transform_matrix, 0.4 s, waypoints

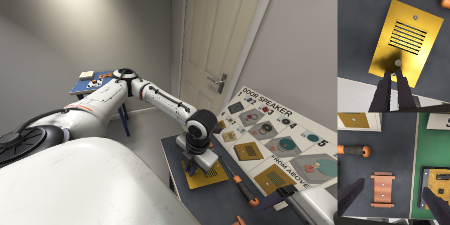R 325 -107 129, 0 0 -100, -51 -86 0, 128. L 329 158 58, 0 1 -100, -4 -100 -1, 13. Base. Camera 128 63 518, 53 57 -62, 73 -68 0
right matrix: 0.861 -0.508 -0.002 0.325 -0.508 -0.861 0.000 -0.107 -0.001 0.001 -1.000 0.129; gripper: 0.128
left matrix: 0.999 -0.036 0.001 0.329 -0.036 -0.999 0.005 0.158 0.000 -0.005 -1.000 0.058; gripper: 0.013
base: 0.000 0.000 0.000

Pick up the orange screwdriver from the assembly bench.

right matrix: 0.861 -0.508 -0.002 0.325 -0.508 -0.861 0.000 -0.107 -0.002 0.002 -1.000 0.129
left matrix: 0.736 0.677 -0.003 0.329 0.678 -0.736 0.005 0.158 0.001 -0.006 -1.000 0.056
